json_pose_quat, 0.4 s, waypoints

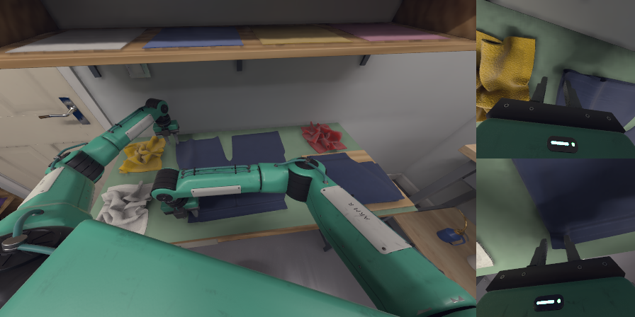R 316 259 851, 3 -6 -100, 39 -92 6, 34. L 659 529 849, 1 -3 -100, 46 -89 3, 34. Base. Head 15 48. Camera 131 24 1431, 64 17 -75, 26 -97 0
{"right": {"position": [0.316, 0.259, 0.851], "rotation": [0.030, 0.979, 0.202, 0.008], "gripper": 0.034}, "left": {"position": [0.659, 0.529, 0.849], "rotation": [0.016, 0.971, 0.237, 0.003], "gripper": 0.034}, "base": [0.000, 0.000, 0.000], "head": [0.262, 0.837]}

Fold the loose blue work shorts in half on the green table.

{"right": {"position": [0.316, 0.259, 0.844], "rotation": [0.050, 0.980, 0.193, 0.012]}, "left": {"position": [0.660, 0.526, 0.836], "rotation": [0.025, 0.971, 0.237, 0.005]}, "head": [0.259, 0.837]}
